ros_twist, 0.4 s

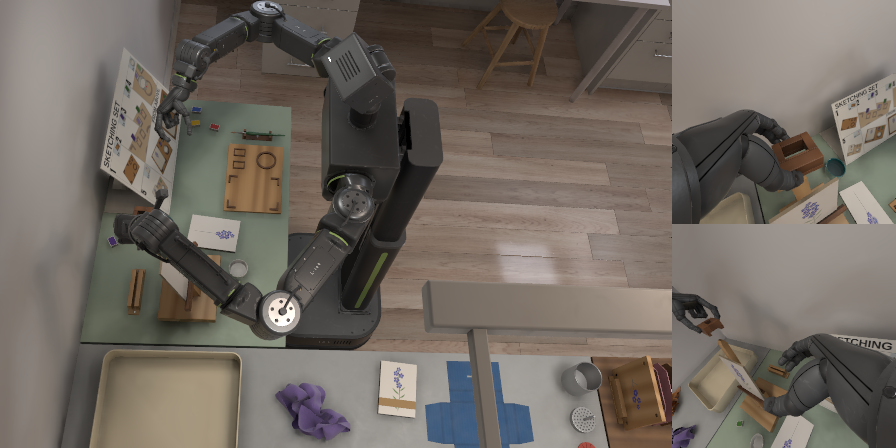R 496 -29 401, -35 78 -51, 94 25 -25, 45, tips 12 10 105, 20 68 105, 5 68 106, -8 34 55, -18 33 50. L 549 238 432, -17 -44 -88, -99 8 15, 38, tips 12 -13 105, 20 -63 105, 5 -63 105, -8 -36 47, -19 -35 43. Base. Camera 286 855 1712, -13 -44 -89, -99 1 14

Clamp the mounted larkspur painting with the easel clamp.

right_twist: {linear: {x: 0.000, y: 0.001, z: 0.000}, angular: {x: 0.00, y: 0.00, z: 0.00}}
right_gripper: {position: 0.045}
right_thumb: {thumb_x: 0.000, thumb_y: 0.000, thumb_z: 0.000}
right_index: {index_x: 0.000, index_y: 0.000, index_z: 0.000}
right_middle: {middle_x: 0.000, middle_y: 0.000, middle_z: 0.000}
right_ring: {ring_x: 0.000, ring_y: 0.000, ring_z: 0.000}
right_little: {little_x: 0.000, little_y: 0.000, little_z: 0.000}
left_twist: {linear: {x: -0.009, y: 0.016, z: -0.048}, angular: {x: 0.01, y: 0.10, z: 0.10}}
left_gripper: {position: 0.023}
left_thumb: {thumb_x: 0.000, thumb_y: 0.000, thumb_z: 0.000}
left_index: {index_x: 0.000, index_y: 0.000, index_z: 0.000}
left_middle: {middle_x: 0.000, middle_y: 0.000, middle_z: 0.000}
left_ring: {ring_x: 0.000, ring_y: 0.000, ring_z: 0.000}
left_little: {little_x: 0.000, little_y: 0.000, little_z: 0.000}
cmd_vel: {linear: {x: 0.000, y: 0.000}, angular: {z: 0.000}}
